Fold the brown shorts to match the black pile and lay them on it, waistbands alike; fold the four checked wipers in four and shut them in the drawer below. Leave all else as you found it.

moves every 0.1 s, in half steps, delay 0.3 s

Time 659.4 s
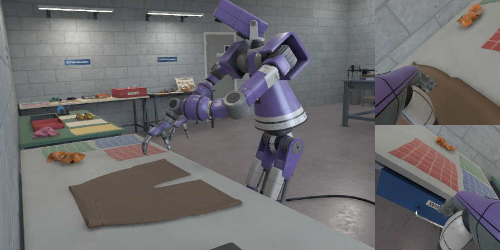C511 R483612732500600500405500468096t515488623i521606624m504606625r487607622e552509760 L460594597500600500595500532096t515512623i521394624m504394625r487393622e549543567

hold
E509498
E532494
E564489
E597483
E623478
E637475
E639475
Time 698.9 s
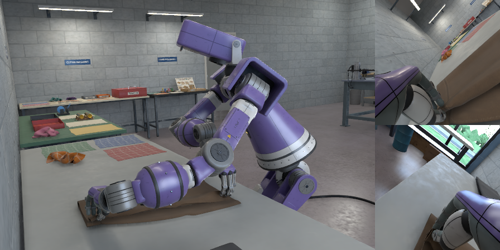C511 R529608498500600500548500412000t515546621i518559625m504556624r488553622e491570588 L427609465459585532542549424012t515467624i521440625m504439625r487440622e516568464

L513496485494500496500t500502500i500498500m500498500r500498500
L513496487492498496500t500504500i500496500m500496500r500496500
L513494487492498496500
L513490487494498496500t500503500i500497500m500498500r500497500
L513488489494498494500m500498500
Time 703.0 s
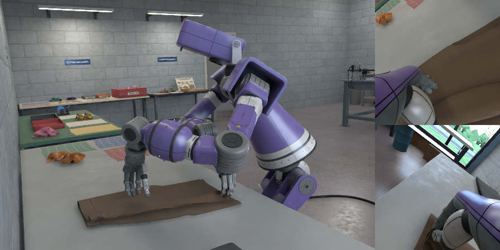C511 R529608498500600500548500412000t515546621i518559625m504556624r488553622e491570588 L458602485514595473545470416096t515512623i521395625m504395626r487394622e527561453

hold
L500504500
hold
hold
L502500496
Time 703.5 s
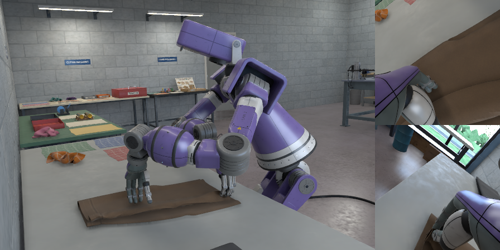C511 R529609498500600500548500412000t515546621i518559625m504556624r488553622e491570588 L458607485515595473545469416096t515512623i521396625m504394626r487393622e528563453

L505500490
L507500484
L509502483
L511502479
L511500477
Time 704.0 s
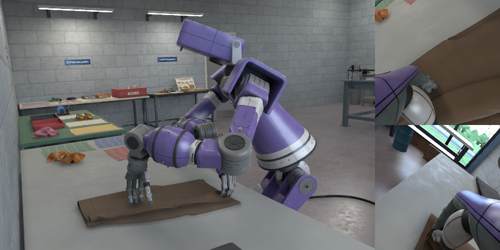C511 R529609498500600500548500412000t515546621i518559625m504556624r488553622e491570588 L459607483514595473545469416096t515512623i521396625m504394626r487393622e530562453

L511500477
L514500475
L513500477
L513500477
L511500477
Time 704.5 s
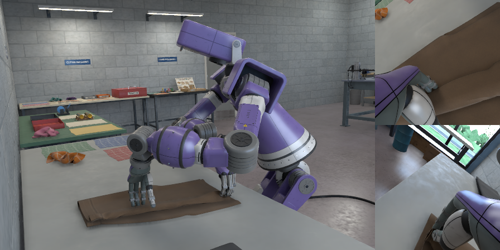C511 R529609498500600500548500412000t515546621i518559625m504556624r488553622e491570588 L463607477514595473545469416096t515512623i521396625m504394626r487393622e534560450

L511500477
L513500477
L513498477
L513498477
L511500477
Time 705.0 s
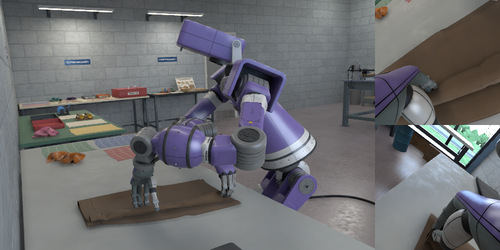C511 R529609498500600500548500412000t515546621i518559625m504556624r488553622e491570588 L466607471514595473545469416096t515512623i521396625m504394626r487393622e538556447

L511498477
L513498477
L513498477
L513498477
L511496477
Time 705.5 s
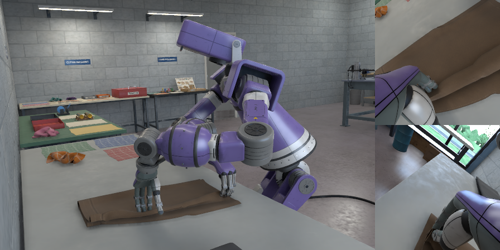C511 R529609498500600500548500412000t515546621i518559625m504556624r488553622e491570588 L469606465514595473545469416096t515512623i521396625m504394626r487393622e543553444

L513498477
L513498477
L513498477
L511498477
L511498477
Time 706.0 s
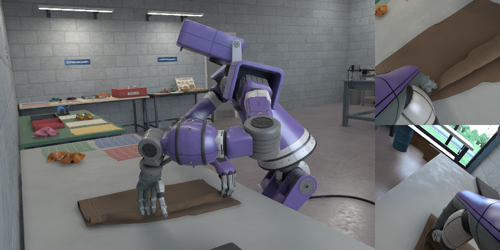C511 R529609498500600500548500412000t515546621i518559625m504556624r488553622e491570588 L473606458514595473545469416096t515512623i521396625m504394626r487393622e547548442

L511498477
L511498481
L509498485
L507498488
hold
